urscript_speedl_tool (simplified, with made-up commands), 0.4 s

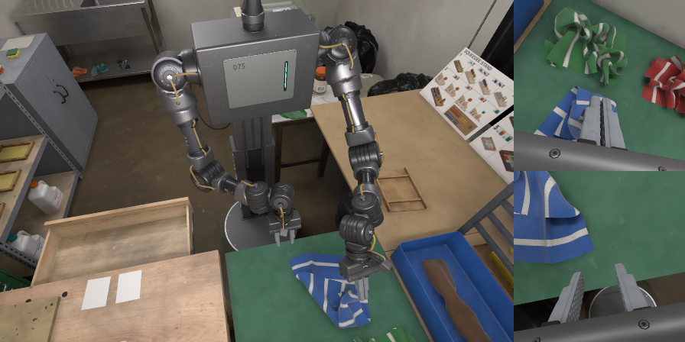R 66 932 432, 6 96 -29, -98 1 -19, 40. L 279 866 230, 13 78 -62, -94 -11 -34, 2. Base. Camera 1864, -3 77 63, 100 4 0

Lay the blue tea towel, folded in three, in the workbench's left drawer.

right: speedl(in_tool([0.000, 0.000, 0.000, 0.00, 0.00, 0.00]), a=5)
right: rq_move(162)
left: speedl(in_tool([-0.092, -0.016, 0.069, -0.02, -0.17, 0.37]), a=5)
left: rq_move(255)
set_base([0.000, 0.000, 0.000])
